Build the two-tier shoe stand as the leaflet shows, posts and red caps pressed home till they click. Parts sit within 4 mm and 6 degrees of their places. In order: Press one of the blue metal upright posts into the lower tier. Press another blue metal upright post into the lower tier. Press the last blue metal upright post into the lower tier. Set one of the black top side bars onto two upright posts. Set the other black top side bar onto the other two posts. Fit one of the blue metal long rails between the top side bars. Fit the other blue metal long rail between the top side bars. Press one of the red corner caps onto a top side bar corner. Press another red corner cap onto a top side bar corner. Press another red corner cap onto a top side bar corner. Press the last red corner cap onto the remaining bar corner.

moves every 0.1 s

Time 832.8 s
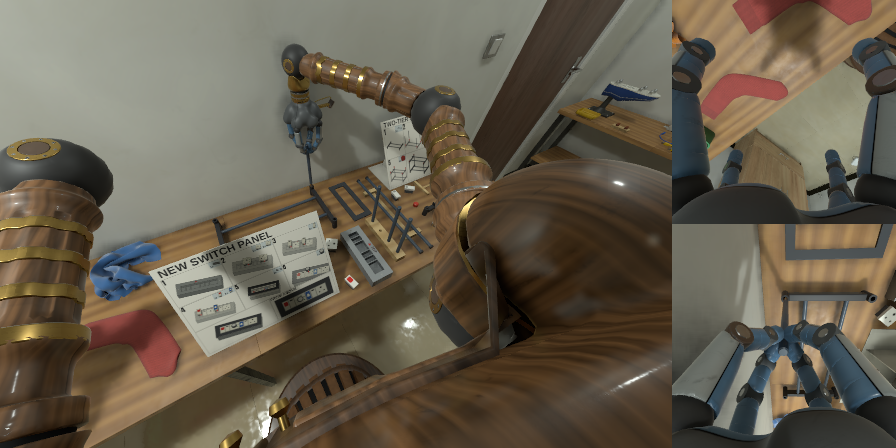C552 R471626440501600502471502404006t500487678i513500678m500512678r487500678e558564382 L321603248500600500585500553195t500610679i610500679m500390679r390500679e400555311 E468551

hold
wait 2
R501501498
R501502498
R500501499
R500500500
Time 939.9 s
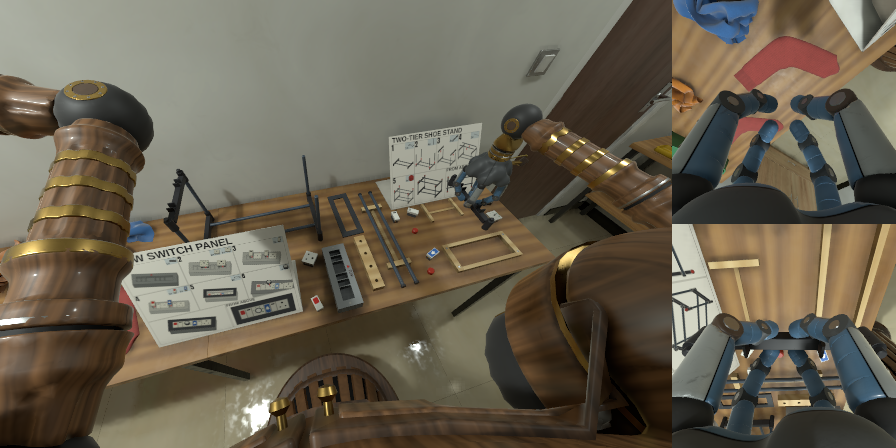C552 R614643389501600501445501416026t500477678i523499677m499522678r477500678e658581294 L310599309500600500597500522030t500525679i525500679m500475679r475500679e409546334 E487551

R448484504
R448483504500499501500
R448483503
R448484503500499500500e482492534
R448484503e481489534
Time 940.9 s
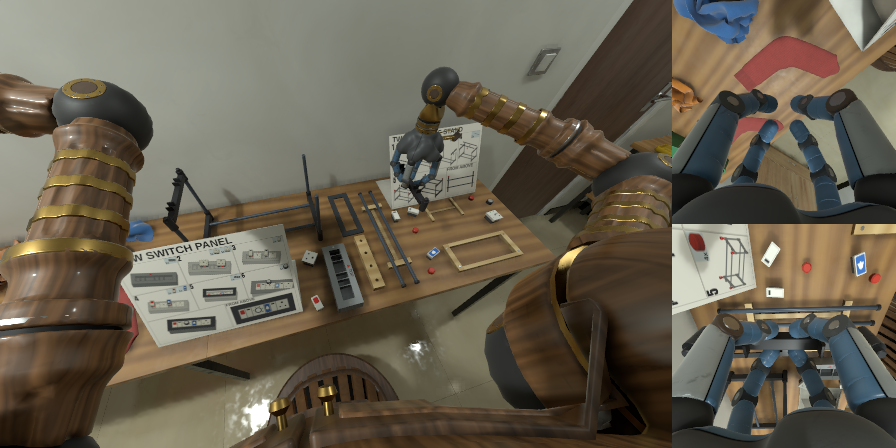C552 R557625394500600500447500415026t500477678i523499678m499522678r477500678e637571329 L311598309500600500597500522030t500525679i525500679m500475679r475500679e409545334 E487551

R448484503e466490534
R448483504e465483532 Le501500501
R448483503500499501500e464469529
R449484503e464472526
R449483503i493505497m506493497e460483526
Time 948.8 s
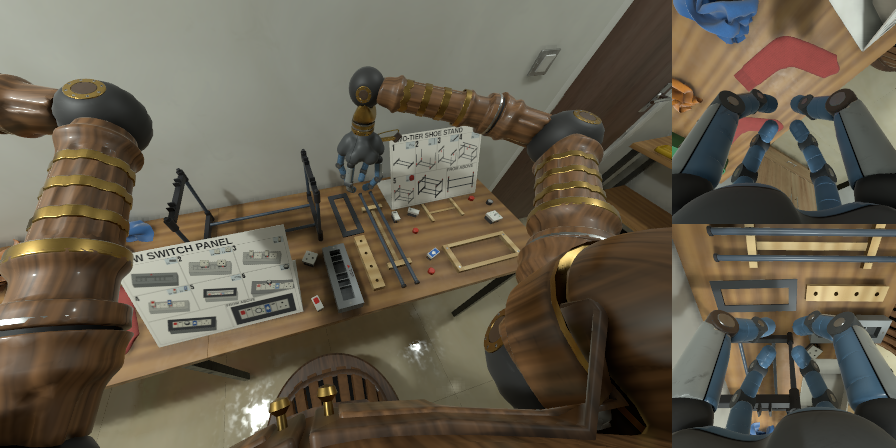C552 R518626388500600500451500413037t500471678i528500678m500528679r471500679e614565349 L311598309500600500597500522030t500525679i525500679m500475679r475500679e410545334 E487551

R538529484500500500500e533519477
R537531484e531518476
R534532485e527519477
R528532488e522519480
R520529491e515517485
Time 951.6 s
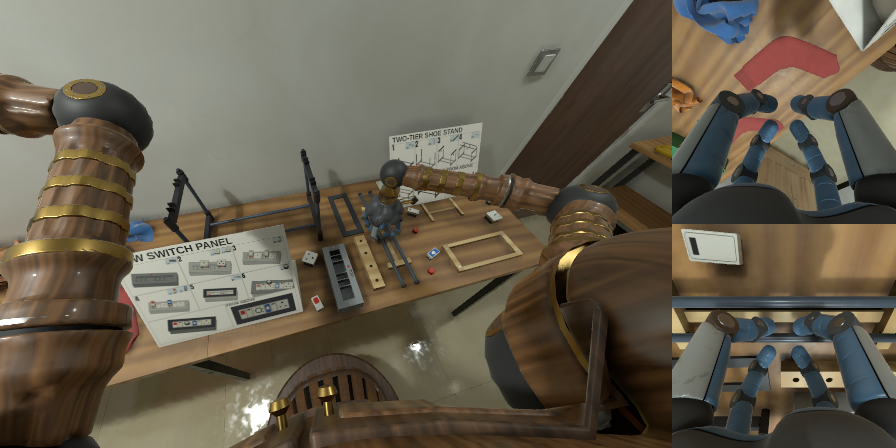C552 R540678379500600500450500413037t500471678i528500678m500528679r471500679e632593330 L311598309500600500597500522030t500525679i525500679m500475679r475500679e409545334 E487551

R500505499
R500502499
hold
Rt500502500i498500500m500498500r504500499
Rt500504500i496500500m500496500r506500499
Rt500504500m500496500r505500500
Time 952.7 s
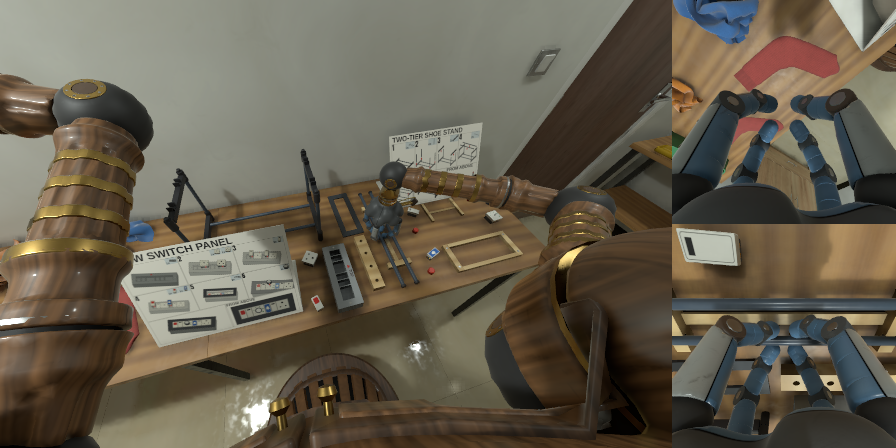C552 R540679379500600500450500414022t500479679i522500679m499521679r479500679e632594330 L311598309500600500597500522030t500525679i525500679m500475679r475500679e409545334 E487551

Rt500502499i497500498m501496498r504500498
Rt500505497i492500496m501493496r508499496
Rt500506497i492501496m501494495
Rt500506497
Ri495502497r506498497
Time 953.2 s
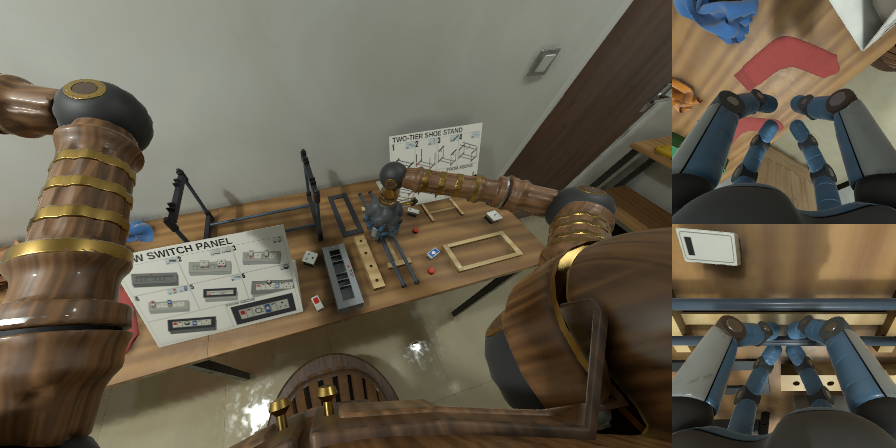C552 R540679379500600500450500414019t500480678i520499678m499518678r482501678e632594330 L311598309500600500597500522030t500525679i525500679m500475679r475500679e409545334 E487551

Rm502495498
Ri495502498m503495498r506497497
R500498499
R500493499
R499487499i495503498r506496497
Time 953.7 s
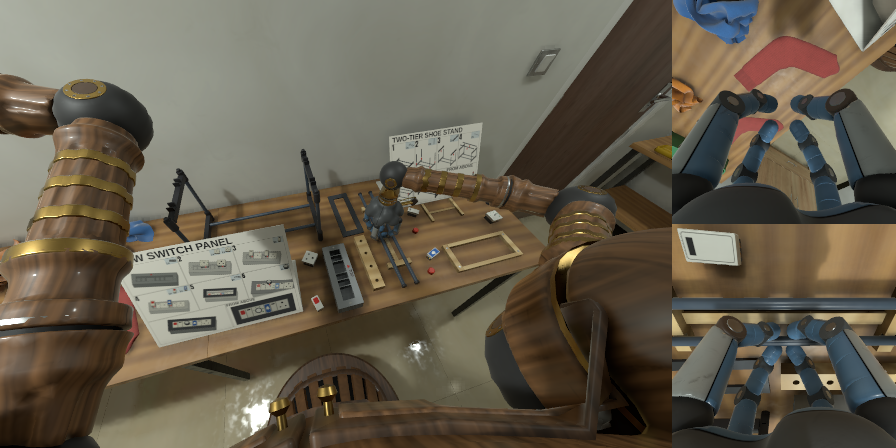C552 R540678379500600500450500414019t500480678i520499678m499518678r482501678e632594330 L311598309500600500597500522030t500525679i525500679m500475679r475500679e409545334 E487551

R497478499500501500500
R494470500500502500500
R488462501500505500500t500506497i493503496m503493496r507495496
R482457501500507499500t500507497i492503496m503491496r509494496e487479518
R477454502499509499500t500507496i491504495r509494495e482478522
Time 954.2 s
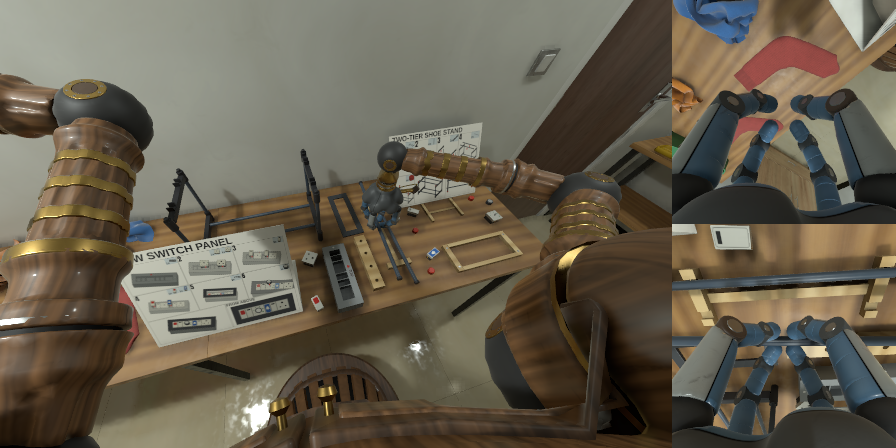C552 R535661379500600501444501417018t500480678i519499678m499518677r482501678e630586335 L310598309500600500597500522030t500525679i525500679m500475679r475500679e409545334 E487551

R473454503499511500500i492504496e478480523
R470455503500513500500e477478523
R469455503500513500500
R468456503500513500500
R468457503500514500500
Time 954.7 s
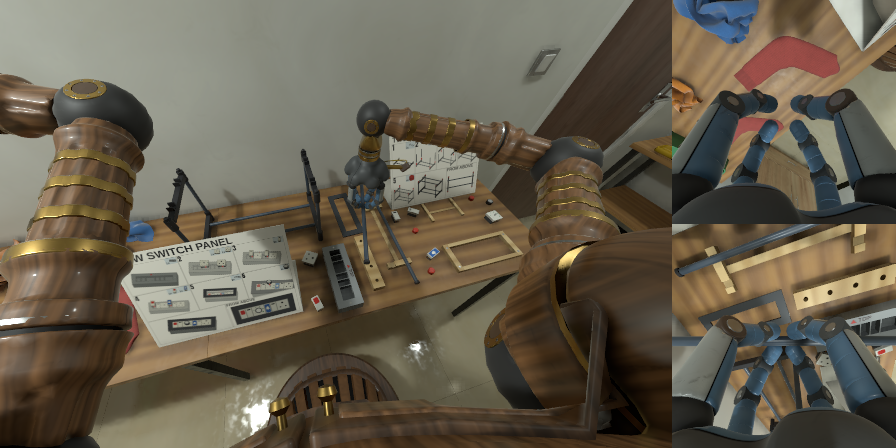C552 R519636381500600500426501433018t500480678i519499677m499518678r482501678e617573347 L311598309500600500597500522030t500525679i525500679m500475679r475500679e410545334 E487551

R467457503500514500500e468475521
R466458504500514501500m504492496r508493496e466473519
R464460504500514501500
R462463505500515500500
R458468506500516500500
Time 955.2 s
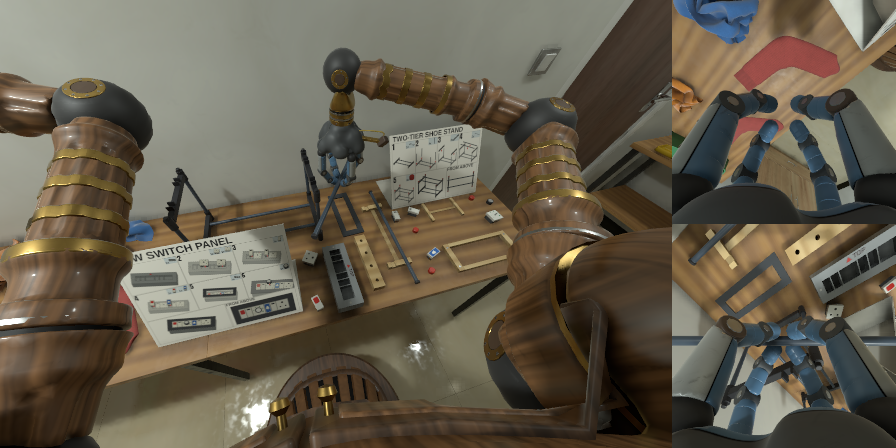C552 R500613384500600500410501457018t500480678i519499677m499518678r482500678e599559357 L311598309500600500597500522030t500525679i525500679m500475679r475500679e410545334 E487551

R454474507500517500500e452481516
R451481508500517501500e450484514
R450487509501518501500e448488512
R450492509501518501500i492505496m505492495r509493495e449491509
R449493510501518501500
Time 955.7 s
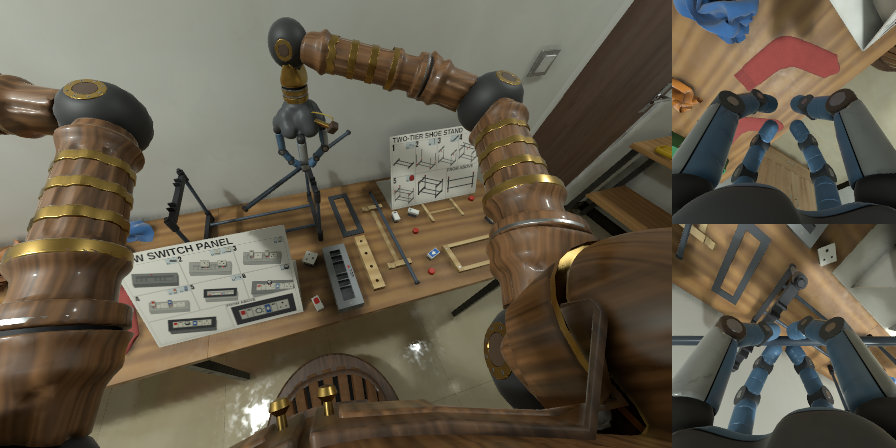C552 R472605389501600499401501489018t500480678i519499677m499518678r482500678e572551364 L311599309500600500597500522030t500525679i525500679m500475679r475500679e410545334 E487551

R449495510501518501500
R448495511501518500500
R449497511501518500500e443496498
R449499510502519501500e444496495
R450502511502519501500e444501492
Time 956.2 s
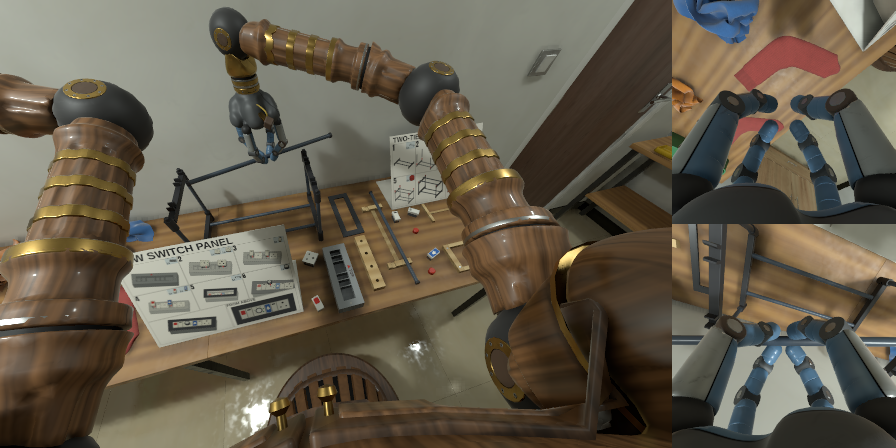C552 R443602395501600499403501525018t500480678i519499677m499518677r482500678e541548364 L311599309500600500597500522030t500525679i525500679m500475679r475500679e410545334 E487551

R451506511501517501500e442504489
R459511509501515501500
R469516507502512501500t500508496i492506496m506493496
R482520505502507501500
R492519502502503501500
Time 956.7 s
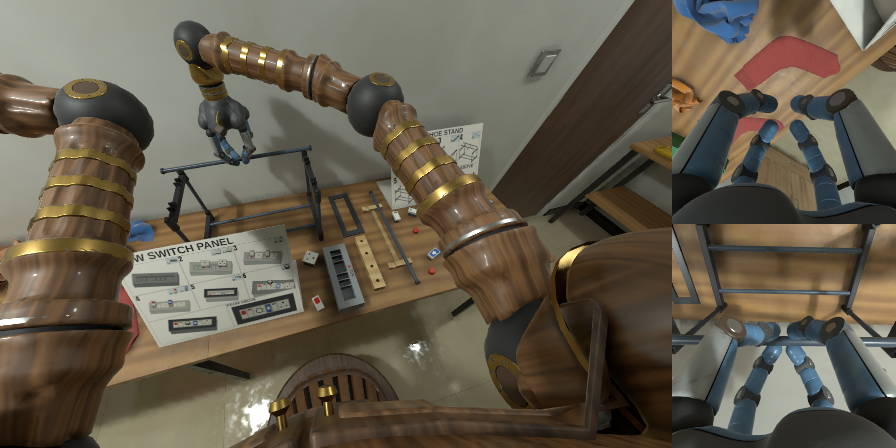C552 R423609400501600499412501548018t500480678i519499677m499518677r482500678e518552359 L311599309500600500597500522030t500525679i525500679m500475679r475500679e411545334 E487551

R499515501
R501510499
R502504499
hold
hold
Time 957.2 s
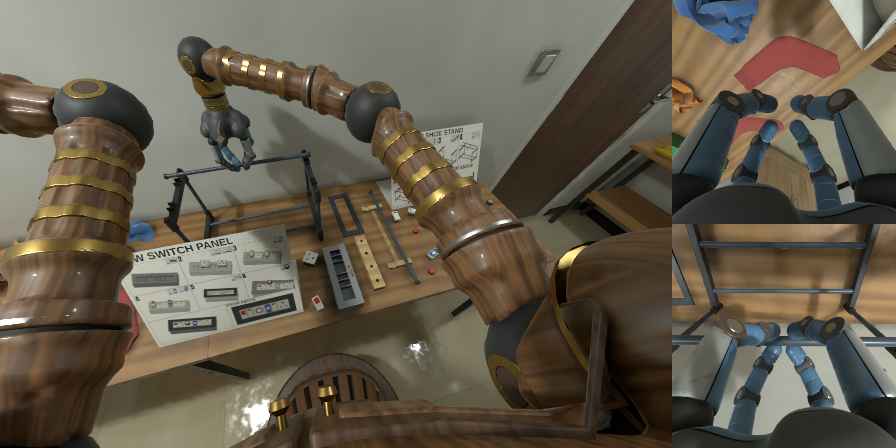C552 R422614400500600500413500549018t500480678i519500677m499518677r482500678e517555359 L311599309500600500597500522030t500525679i525500679m500475679r475500679e411545334 E487551

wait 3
R503499499
hold
hold
R502498499
hold
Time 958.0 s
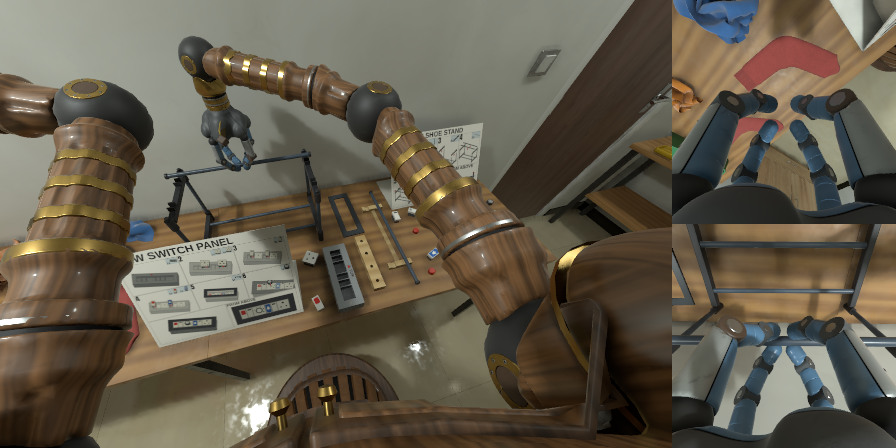C552 R422614401500600500413500549018t500480678i519500677m499518677r482500678e518555359 L311599309500600500597500522030t500525679i525500679m500475679r475500679e411545334 E487551

hold
R502500499
R502501498
R502502498500500499500
R502503499
R502504499
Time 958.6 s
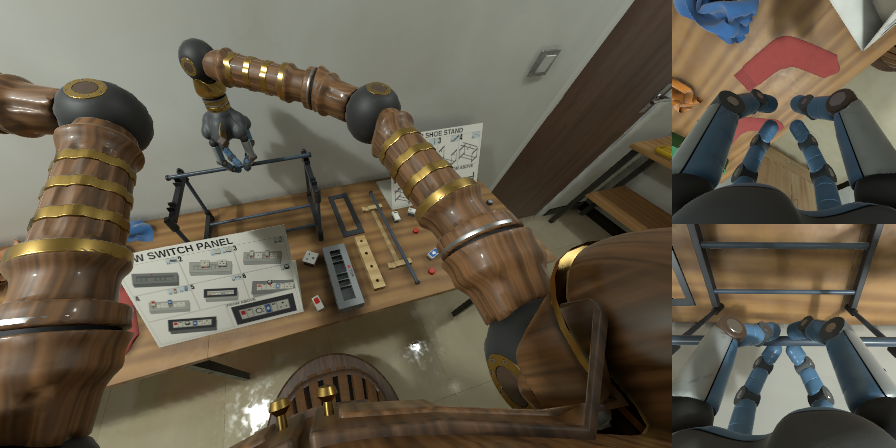C552 R422616400501600500413501549018t500480678i519500677m499518677r482500678e518555359 L311599309500600500597500522030t500525679i525500679m500475679r475500679e411545334 E487551

R502505499
R502504499i492507496m507492497r508493496
R502504499e498501498
R501504498
R501503499
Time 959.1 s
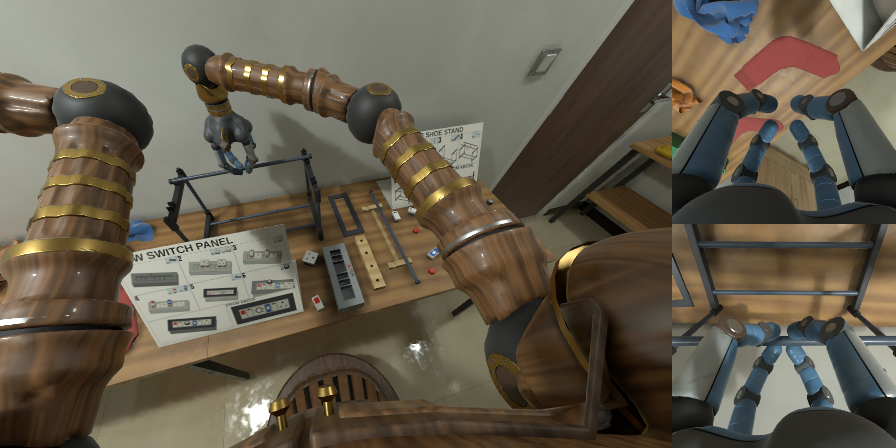C552 R422618401501600500413501549018t500480678i519500678m499518678r482501678e518555359 L311598309500600500597500522030t500525679i525500679m500475679r475500679e411545334 E487551

R501503499
R502504499
R502504498
R502504499
R502504499
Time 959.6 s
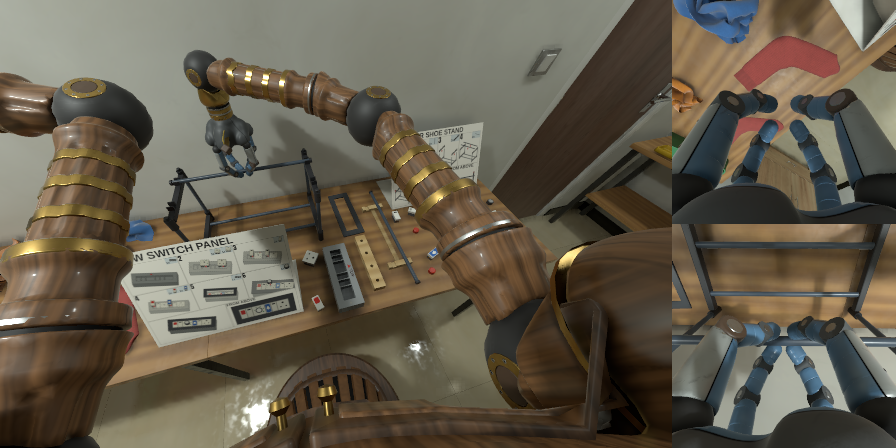C552 R422621400501600500413501549018t500480678i519500678m499518678r482500678e518557359 L311598309500600500597500522030t500525679i525500679m500475679r475500679e411545334 E487551

R502505499
R501499499
hold
Rm507491495
R502499499
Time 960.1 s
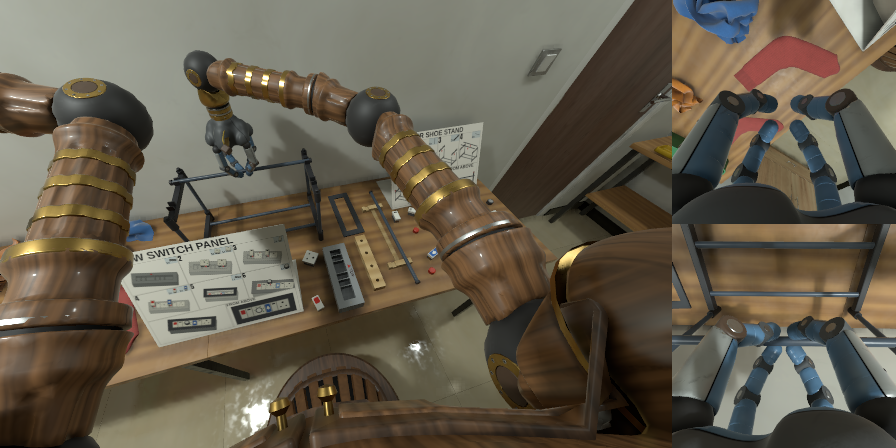C552 R422621400501600500413501549018t500480678i519500678m499518678r482501678e518557359 L311598309500600500597500522030t500525679i525500679m500475679r475500679e411545334 E487551

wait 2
Rt500507497i493504497m504493496r507496497
Rt500503499i497502499m503497499r503498499
Rt500499500i501500500m500501500r499500500
hold
Rt500498500i502500500m501502500r498499500
Rt500498500i503501500m501502500r498499500
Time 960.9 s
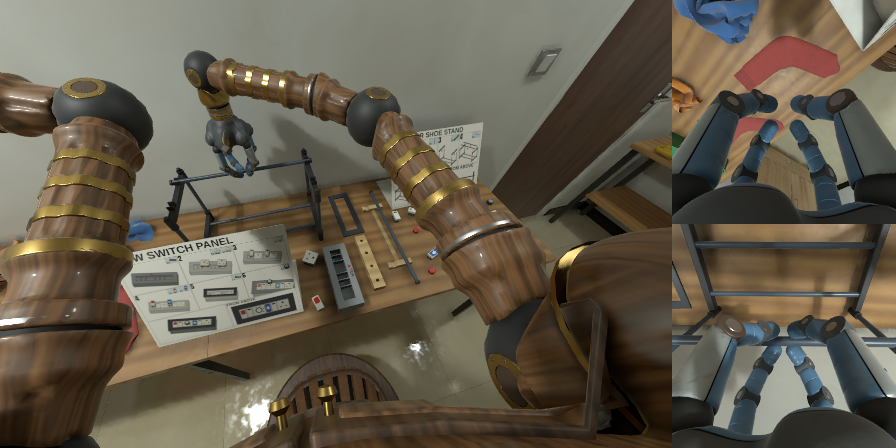C552 R422621401501600500413501549022t500478678i521499678m498520679r480502678e518557359 L311598309500600500597500522030t500525679i525500679m500475679r475500679e411545334 E487551

Rt500495500i505501500m501505500r495499500
Rt500492500i507501500m501509500r492499500
Rt500494500i506500501m501507500
Rt500498500
R502498499
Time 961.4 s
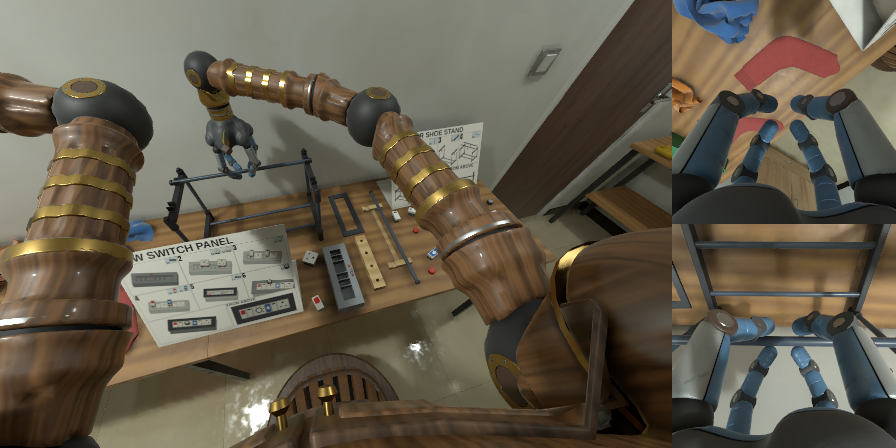C552 R422621401501600500413501549038t500471678i528500678m500528678r472500678e518557359 L311598309500600500597500522030t500525679i525500679m500475679r475500679e411545334 E487551

R502490499
R503479499
R514472497500496501500
R529471496500492501500
R543477496500488500500e540488509
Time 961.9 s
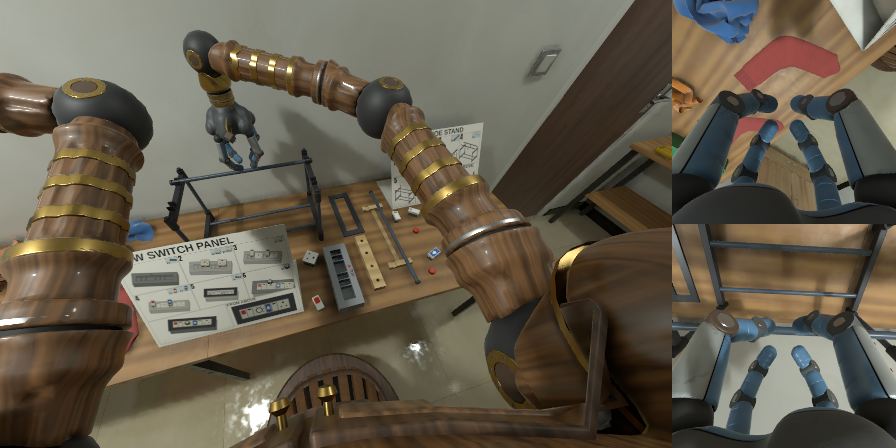C552 R428610400500600501410500544037t500471678i529500679m500528679r472500678e526553361 L311598309500600500597500522030t500525679i525500679m500475679r475500679e411545334 E487551

R550486494499485500500e547491509
R553493494499484500500
R553496494499484499500
R553498494499484499500
R553499494499484499500e547504501
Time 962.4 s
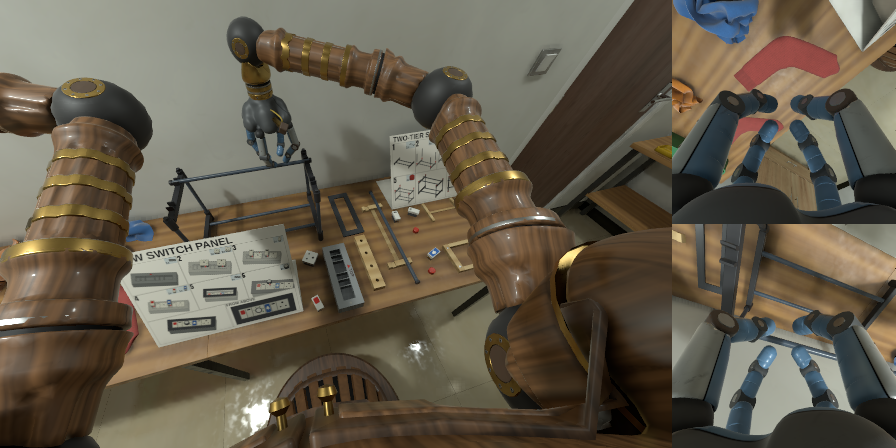C552 R455606397500600502401500515037t500471678i529500679m500528679r472500678e554551365 L311598309500600500597500522030t500525679i525500679m500475679r475500679e410545334 E487551

R554501493499484499500e549504498
R555502493498483499500e547505496
R555503494498483499500e546507494
R554505494499484500500e546509492
R553509492499483500500e545512490
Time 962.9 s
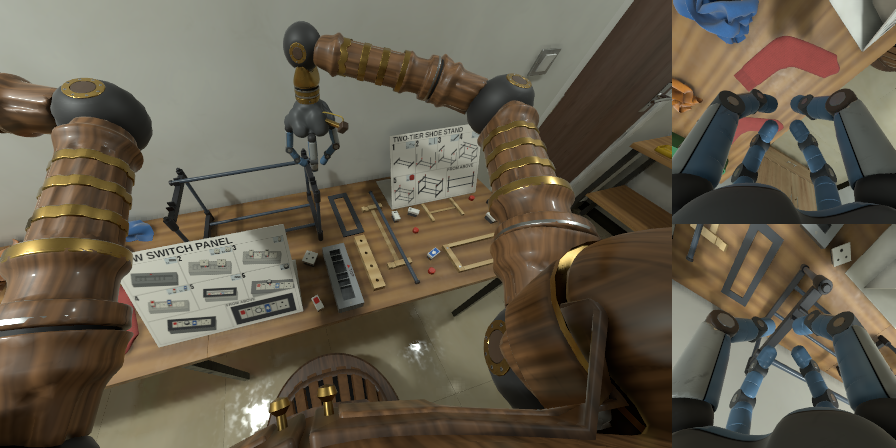C552 R484608394500600501401500484037t500471678i529500679m500528679r472500678e583553362 L311598309500600500597500522030t500525679i525500679m500475679r475500679e410545334 E487551

R552512492499483499500e543513488
R550516492499483499500e542515486
R548520491499483499500e541516484
R547522490499483499500e538518483
R546523491499483500500e537519481
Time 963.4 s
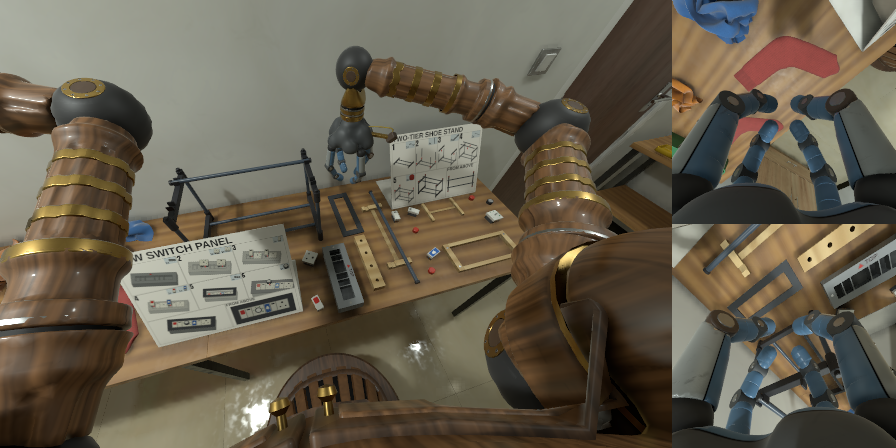C552 R511617390500600500412500453037t500471678i529500679m500528679r472500678e608561353 L311598309500600500597500522030t500525679i525500679m500475679r475500679e410545334 E487551

R546524491500483500500
R545526490500483499500
R544527490500484499500
R543527491500484500500e531517474
R542529491499484500500e528516474
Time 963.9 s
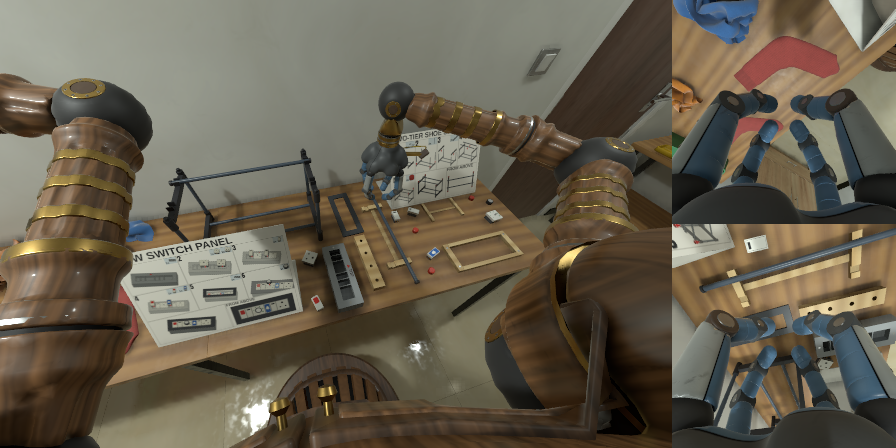C552 R536632385500600500432500427037t500471678i529500679m500528679r472500678e629572338 L311598309500600500597500522030t500525679i525500679m500475679r475500679e409545334 E487551

R540531491500485499500e527517473
R532531492500488499500e521518477
R525529494500491500500e514516482
R516525496500494500500
R509520497500497499500
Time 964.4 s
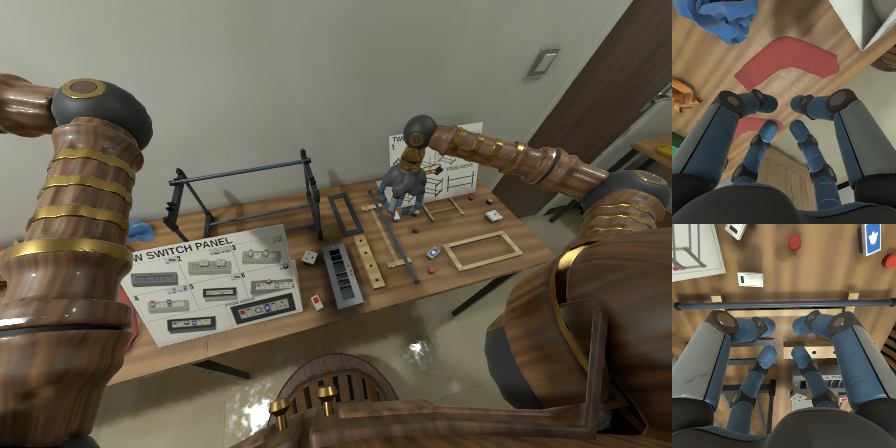C552 R552649382499600500449499414037t500471678i529500679m500528679r472500678e640581325 L310598309500600500597500522030t500525679i525500679m500475679r475500679e409545334 E487551

R503515498
R500510499
R500504499501500500500
hold
hold
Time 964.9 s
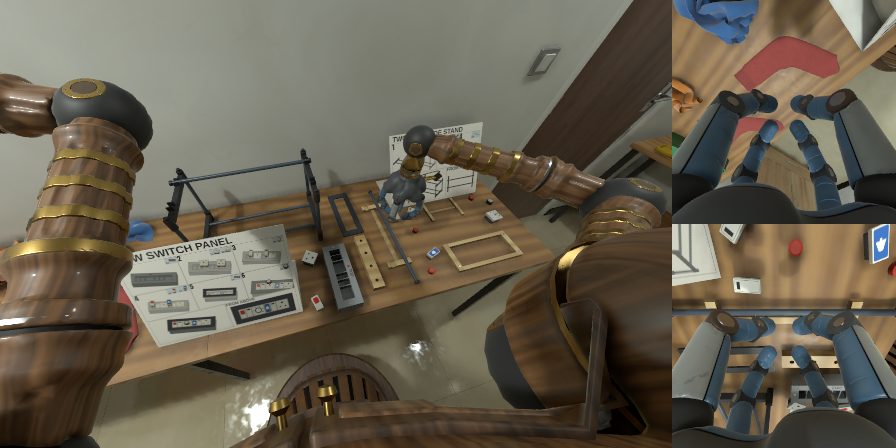C552 R553654382500600500450500413037t500471678i529500679m500528679r472500678e640584324 L311598309500600500597500522030t500525679i525500679m500475679r475500679e409545334 E487551

hold
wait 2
R499499499
R498499499
R498499499
hold
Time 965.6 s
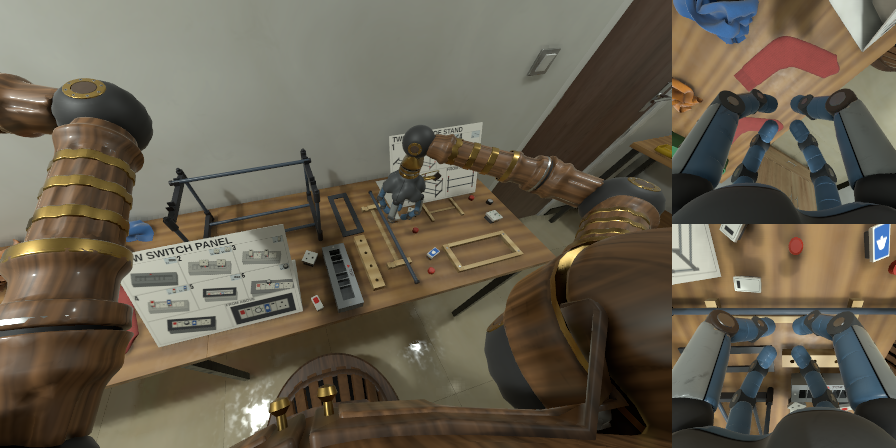C552 R552654382500600500450500414037t500471678i529500679m500528679r472500678e640584325 L311598309500600500597500522030t500525679i525500679m500475679r475500679e409545334 E487551

hold
R500509499
R500521499
R500532499
R500537499e495518500
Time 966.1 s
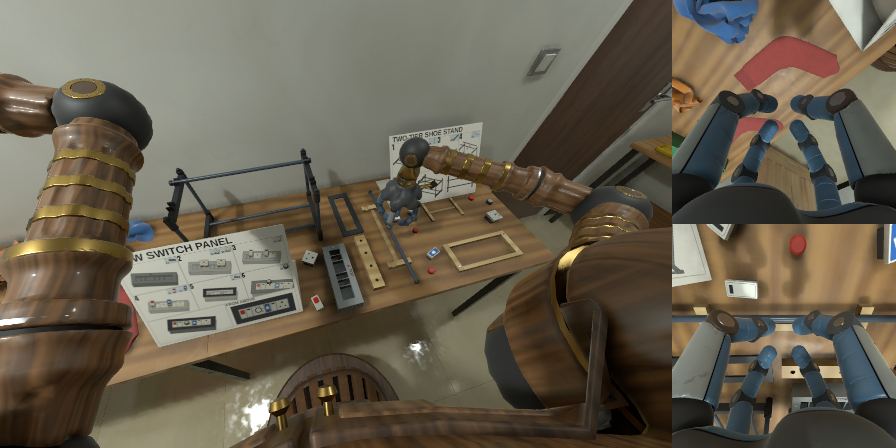C552 R552665382500600500450500414037t500471678i529500679m500528679r472500678e639589324 L311598309500600500597500522030t500525679i525500679m500475679r475500679e409545334 E487551

R500535499e495517500
R499529499e496514500
R500521498e496512500
R500514498
R500509499
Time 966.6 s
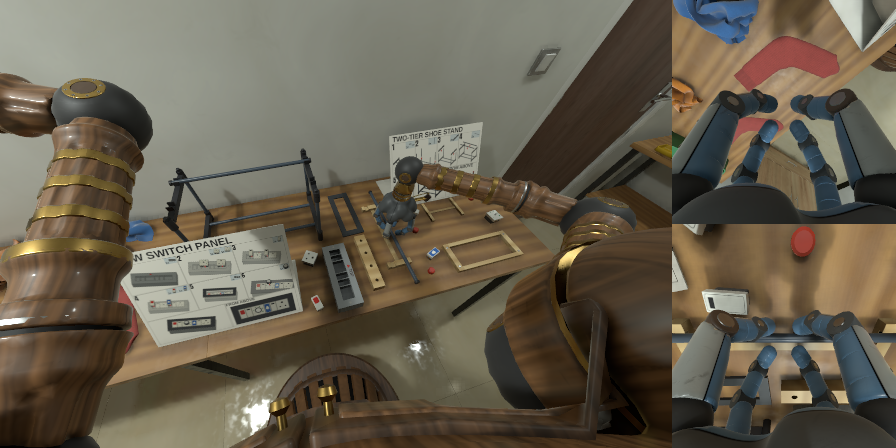C552 R552678382500600500450500414037t500471678i529500679m500528679r472500678e638596323 L311598309500600500597500522030t500525679i525500679m500475679r475500679e409545334 E487551

R500505499
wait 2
Rt500502500i498500500m500498500r502500500
Rt500504500i496500500m500496500r504500500
Ri496500500m500496500
Rt500504500i495500500m500495500r504500500
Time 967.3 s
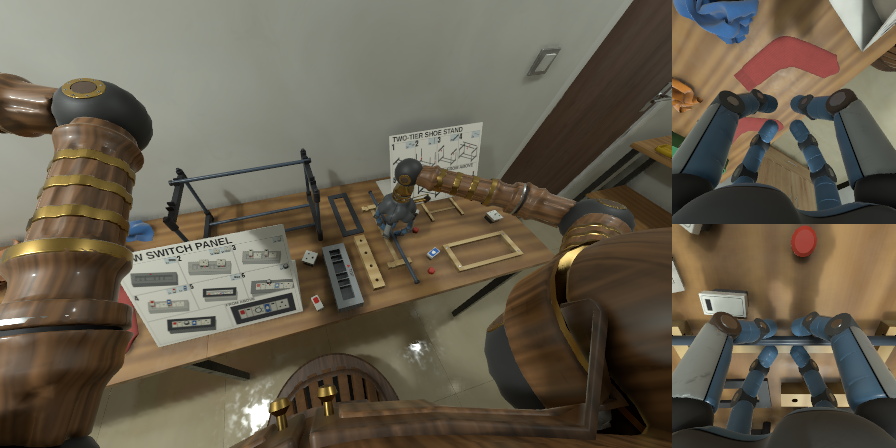C552 R552679382500600500450500414031t500475678i526500679m500526679r475500678e638597323 L311598309500600500597500522030t500525679i525500679m500475679r475500679e409545334 E487551

Rt500504500i495500500m500495500r504500500
Ri495500500m500495500r504500500
Rt500504500i495500500m500495500r504500500
Rt500499500i498500500m500499500r504500500
Rt500499500m500498499r501500500
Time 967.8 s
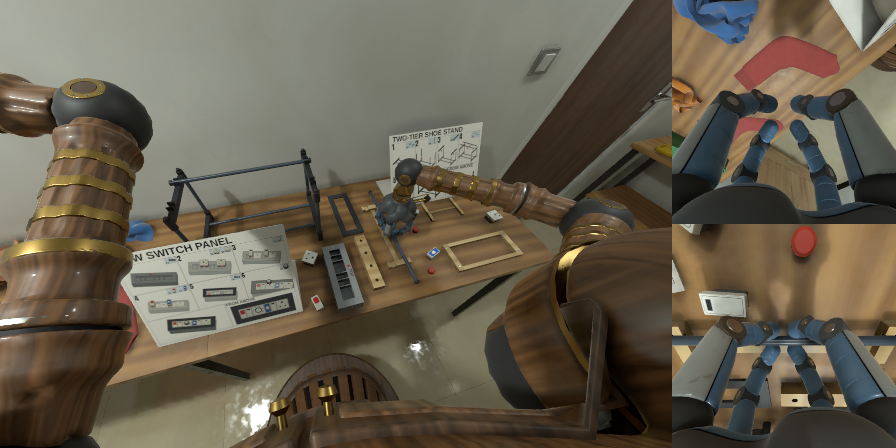C552 R552679382500600500450500414022t500479679i521499680m499521680r479501679e638597323 L311598309500600500597500522030t500525679i525500679m500475679r475500679e409545334 E487551

Rt500503498i494501496m501494496r505499497
Rt500507497i490501495m501490495r509499495
Rt500508496i488501493m501488494r511499494
hold
Ri490502495r509498495
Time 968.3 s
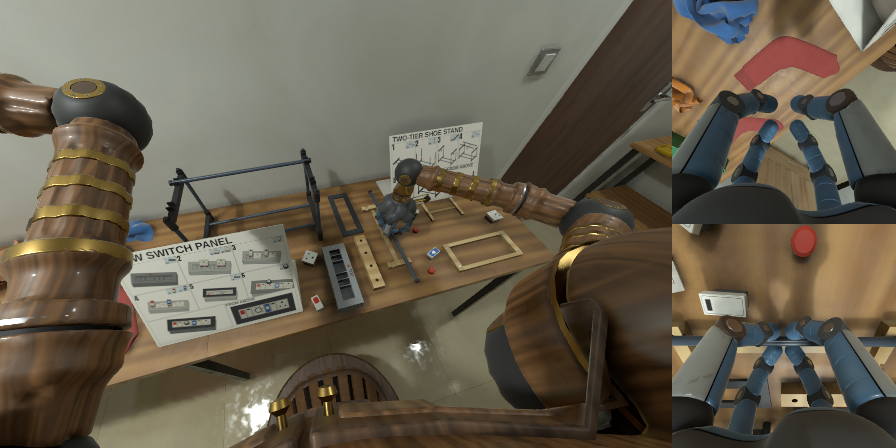C552 R552679382500600500450500414017t500480677i518498677m498517677r482502677e638597323 L311598309500600500597500522030t500525679i525500679m500475679r475500679e409545334 E487551

Ri491503496
Ri492504496m503491495r508497496
hold
hold
R500493499
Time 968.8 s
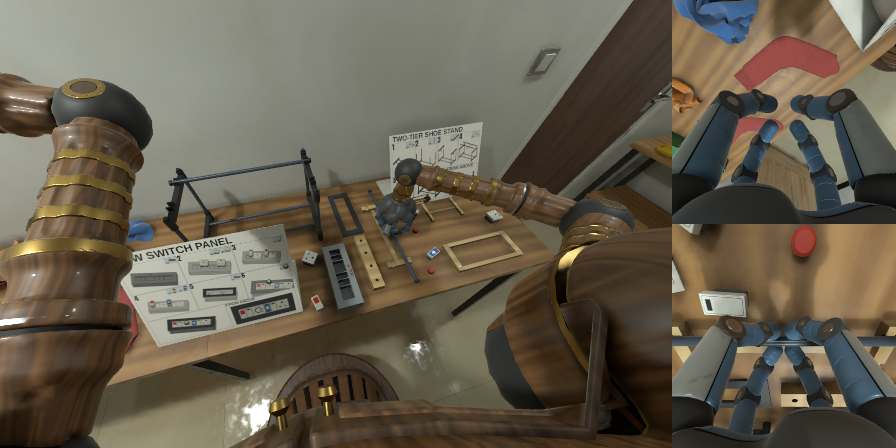C552 R552679382500600500450500414017t500480677i517498677m498517677r482502677e638597323 L311598309500600500597500522030t500525679i525500679m500475679r475500679e409545334 E487551

R499486499i492505496m504491496r508496496
R497478499500501500500
R493471499500502500500
R486463498500505500500
R479459497499508500500m505491495r508495496e488483519
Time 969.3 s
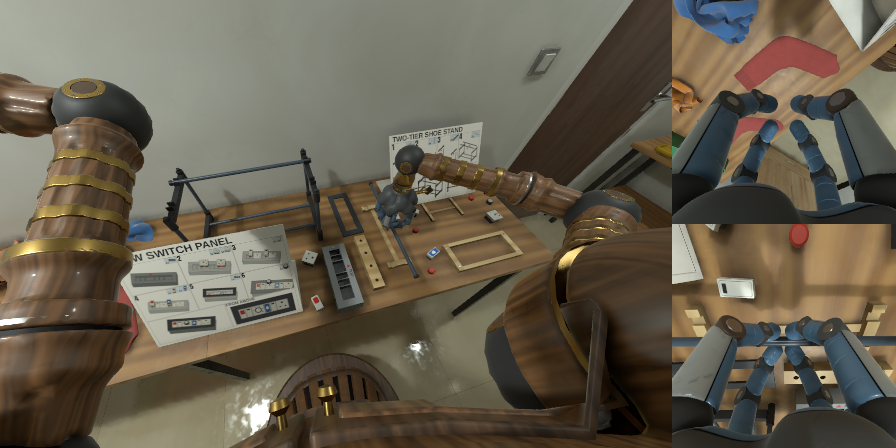C552 R549666382500600501446500416017t500480677i517498678m498517678r482502677e637591325 L310598309500600500597500522030t500525679i525500679m500475679r475500679e409545334 E487551

R473457497499511500500e483480524
R468457497500513500500e481481525
R466458496500514500500
R465459496499514500500
R464460496499514500500i492506496m506491495r507494496
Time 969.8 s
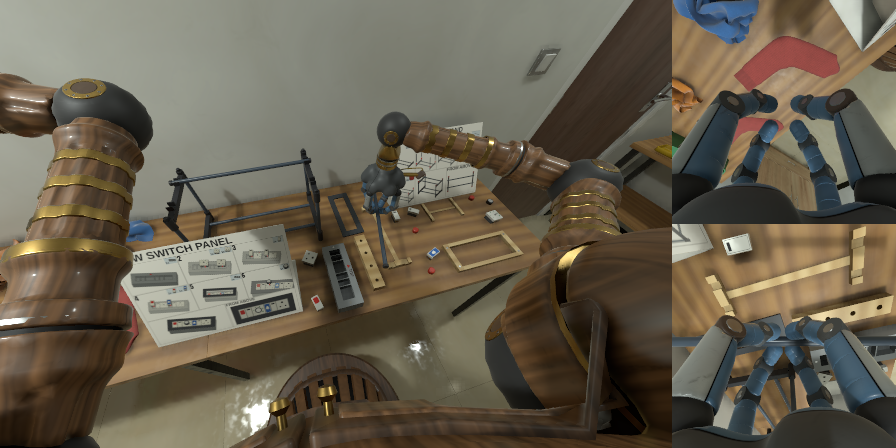C552 R532643380500600500427500431017t500480677i518498678m498517678r482502677e627581338 L311598309500600500597500522030t500525679i525500679m500475679r475500679e409545334 E487551

R463460496500515500500e471479526
R463461496500515500500e469478525
R462461496500515500500e467478524
R462462496500515500500e464477523
R461464496500515501500t500506497i491507495r507493496e463477521 Le500501500
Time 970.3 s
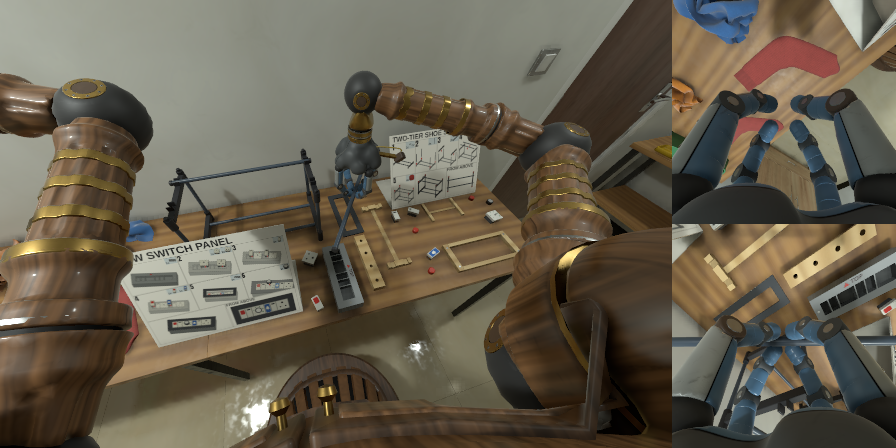C552 R511621378501600500411501455017t500480677i518498678m498517678r482501677e610568351 L311598309500600500597500522030t500525679i525500679m500475679r475500679e410545334 E487551

R459466496500515501500e462478519
R457469495500516500500e458475518
R454474495500517500500e458463514
R451480496500517501500e455466512
R449485496500517501500e454479511
